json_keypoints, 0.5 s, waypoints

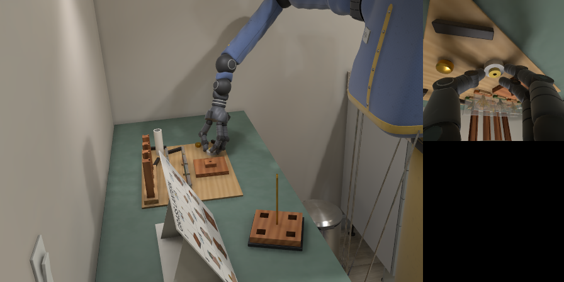R 639 -431 34, 27 38 -89, -67 73 11, 32, tips 0 -28 176, 15 30 178, -15 23 176. Base. Camera 707 1293 850, -4 -91 -41, -100 7 -6
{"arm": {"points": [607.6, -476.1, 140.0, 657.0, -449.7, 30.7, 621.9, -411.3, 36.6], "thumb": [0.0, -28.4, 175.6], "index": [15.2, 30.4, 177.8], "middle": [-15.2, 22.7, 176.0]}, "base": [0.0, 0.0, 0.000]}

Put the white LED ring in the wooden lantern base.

{"arm": {"points": [601.6, -455.9, 158.0, 645.1, -423.0, 49.7, 620.9, -397.1, 53.7], "thumb": [0.0, -21.0, 174.6], "index": [15.2, 19.5, 175.7], "middle": [-15.2, 20.7, 176.4]}, "base": [0.2, -0.1, 0.000]}
